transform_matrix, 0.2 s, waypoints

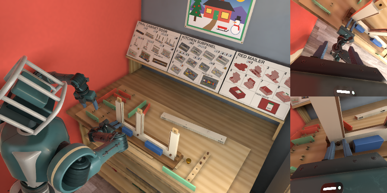R 564 90 69, 97 2 -23, 2 -100 0, 24. L 404 136 290, 24 0 -97, 36 -93 9, 66. Base. Camera -204 -743 1154, 62 50 -61, 64 -77 3
right matrix: 0.234 0.016 0.972 0.564 0.005 -1.000 0.015 0.090 0.972 0.001 -0.234 0.069; gripper: 0.024
left matrix: 0.902 0.357 0.243 0.404 0.369 -0.930 -0.005 0.136 0.224 0.094 -0.970 0.290; gripper: 0.066
base: 0.000 0.000 0.000

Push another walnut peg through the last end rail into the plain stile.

right matrix: 0.234 0.017 0.972 0.559 0.005 -1.000 0.016 0.091 0.972 0.002 -0.234 0.070
left matrix: 0.902 0.357 0.243 0.404 0.369 -0.929 -0.006 0.137 0.224 0.095 -0.970 0.290
